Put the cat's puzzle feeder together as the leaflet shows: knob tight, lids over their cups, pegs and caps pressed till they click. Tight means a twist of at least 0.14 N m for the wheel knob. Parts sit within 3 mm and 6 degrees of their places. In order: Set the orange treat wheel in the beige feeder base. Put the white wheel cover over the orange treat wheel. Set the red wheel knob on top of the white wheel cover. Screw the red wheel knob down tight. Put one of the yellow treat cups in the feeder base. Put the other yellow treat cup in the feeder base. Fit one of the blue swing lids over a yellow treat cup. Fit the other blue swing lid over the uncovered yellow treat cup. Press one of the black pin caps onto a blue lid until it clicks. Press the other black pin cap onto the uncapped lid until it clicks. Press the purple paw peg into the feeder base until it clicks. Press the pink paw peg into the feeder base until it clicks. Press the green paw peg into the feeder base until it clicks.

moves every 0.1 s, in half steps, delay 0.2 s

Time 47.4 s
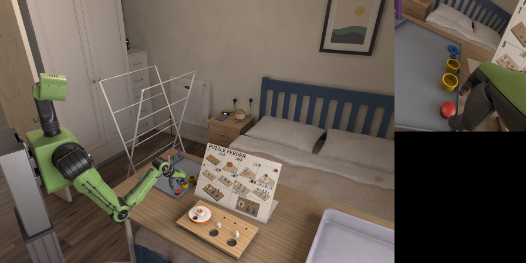C526 R464735560495600507581500559027t515518624i515576625m506543574r490540566e399723499

hold
R500502500
hold
R502510499
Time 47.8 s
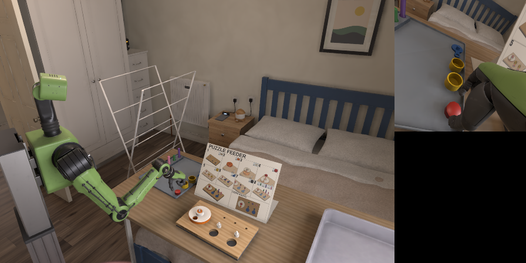C526 R463738561494600507581500559027t515518624i515577625m506543574r490540566e398724499

R503522497
R501532496500502500500
R499534498
R500526500
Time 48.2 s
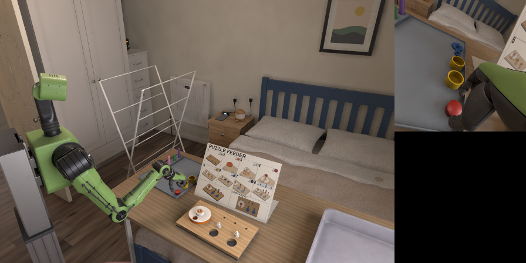C526 R464741560495600507581500559027t515518624i515577625m506543574r490540566e398724499

R500514500
hold
hold
Rt500508500i500492500
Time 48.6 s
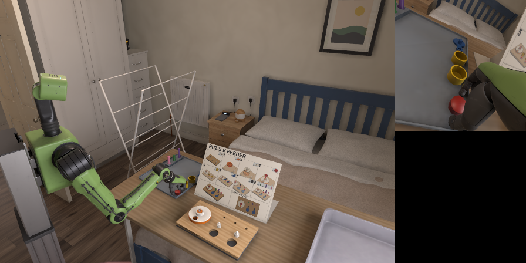C526 R464745560495600507581500558027t515518624i515577625m506543574r490540566e396725497

Rt500502500i500498500
Rt501508499i501493499m500500498r500500499
Rt500504500i500495500m499500500r500500501
Rt500503500i500496500m500500501
Ri500498500m500500501
